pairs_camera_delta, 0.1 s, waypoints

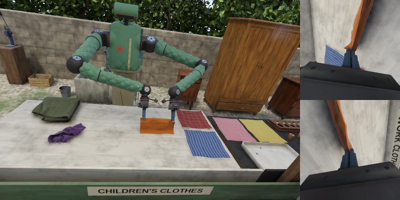R -46 133 1123, -5 100 -8, 14 -7 -99, 2. L 173 147 1154, -5 100 -8, -15 7 99, 2. Base. Camera 1565, 12 -87 -48

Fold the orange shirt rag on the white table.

R: position x=-3 y=+0 z=+25 rotation rx=-0.7 ry=-0.1 rz=+0.2 grip=-2 | L: position x=-3 y=+1 z=+26 rotation rx=-0.7 ry=+0.0 rz=-0.1 grip=-2 | base forward=+0 left=+0 turn_left=+0.0
